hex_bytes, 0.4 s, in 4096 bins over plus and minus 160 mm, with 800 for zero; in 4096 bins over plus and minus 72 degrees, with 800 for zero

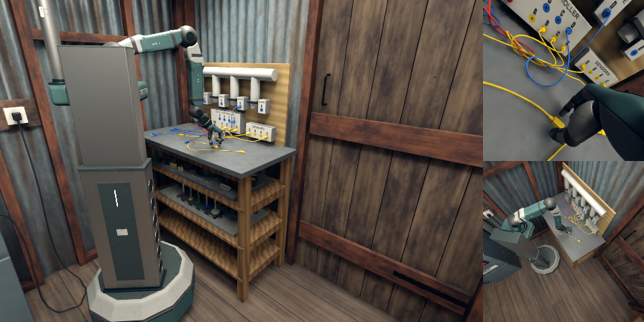R -143 454 1455, 2 100 -3, 84 0 54, 15, tips 15 25 124, 16 68 125, 6 44 75. Base. Camera 1325, 0 35 93, 100 -1 0

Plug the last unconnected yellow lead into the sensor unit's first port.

80B7FC837800800800D6E800800800800800800800800800800800800
